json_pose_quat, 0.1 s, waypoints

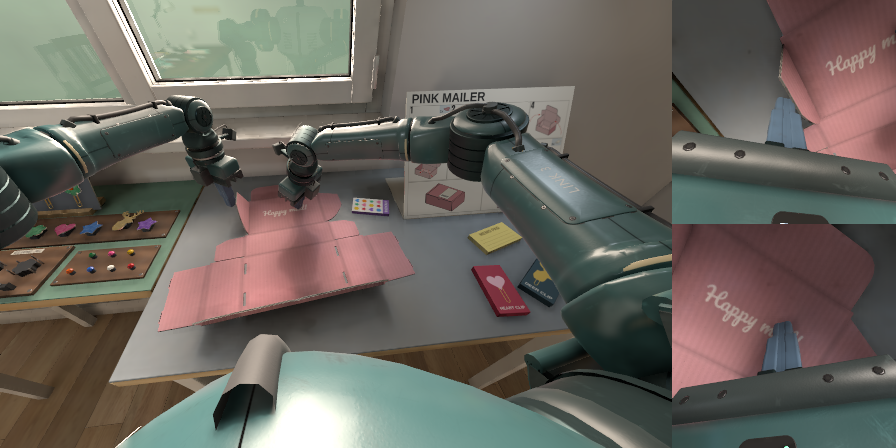R 612 -49 17, 33 13 -93, 66 -74 13, 0. L 615 115 59, 2 -4 -100, -68 -73 2, 0. Base. Head -15 45. Camera 105 -21 430, 69 -18 -70, -26 -97 0
{"right": {"position": [0.612, -0.049, 0.017], "rotation": [0.000, -0.915, -0.360, -0.181], "gripper": 0.000}, "left": {"position": [0.615, 0.115, 0.059], "rotation": [0.017, 0.930, -0.366, 0.016], "gripper": 0.000}, "base": [0.000, 0.000, 0.000], "head": [-0.261, 0.783]}

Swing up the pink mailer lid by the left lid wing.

{"right": {"position": [0.610, -0.049, -0.002], "rotation": [0.004, -0.914, -0.367, -0.174]}, "left": {"position": [0.617, 0.134, 0.060], "rotation": [0.083, 0.928, -0.360, 0.050]}, "base": [-0.001, 0.000, 0.000], "head": [-0.251, 0.769]}
